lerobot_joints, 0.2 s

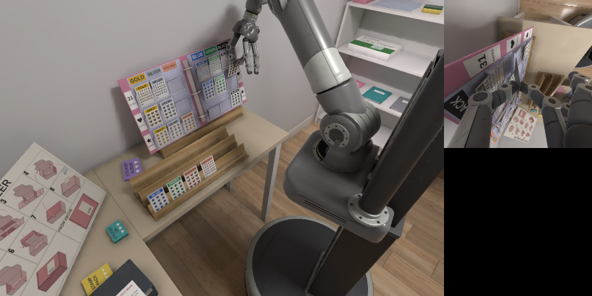R joints 14 41 -38 74 14 101 101, 623 -288 1048, 17 34 -92, -98 17 -12, 0, tips 0 -11 175, 30 105 171, 0 8 178, -30 110 169. Torso joints 729. Base. Camera 8 639 1558, 44 -58 -68, -81 -59 -3
{"j1.pos": 13.7, "j2.pos": 41.4, "j3.pos": -37.9, "j4.pos": 74.0, "j5.pos": 14.4, "j6.pos": 100.6, "j7.pos": 101.3, "grip.pos": 0, "thumb_x.pos": 0.0, "thumb_y.pos": -11.3, "thumb_z.pos": 175.5, "index_x.pos": 30.3, "index_y.pos": 105.3, "index_z.pos": 171.0, "middle_x.pos": 0.0, "middle_y.pos": 8.3, "middle_z.pos": 178.1, "ring_x.pos": -30.3, "ring_y.pos": 110.2, "ring_z.pos": 168.7, "t1.pos": 729.5, "forward.pos": 0.0, "left.pos": 0.0, "turn_left.pos": 0.0}

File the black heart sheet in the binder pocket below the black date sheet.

{"j1.pos": 13.8, "j2.pos": 42.3, "j3.pos": -37.7, "j4.pos": 73.3, "j5.pos": 14.4, "j6.pos": 100.8, "j7.pos": 101.6, "grip.pos": 0, "thumb_x.pos": 0.0, "thumb_y.pos": -8.0, "thumb_z.pos": 174.0, "index_x.pos": 30.3, "index_y.pos": 104.9, "index_z.pos": 171.2, "middle_x.pos": 0.0, "middle_y.pos": 1.8, "middle_z.pos": 174.9, "ring_x.pos": -30.3, "ring_y.pos": 113.8, "ring_z.pos": 166.1, "t1.pos": 729.5, "forward.pos": 0.0, "left.pos": 0.0, "turn_left.pos": 0.0}
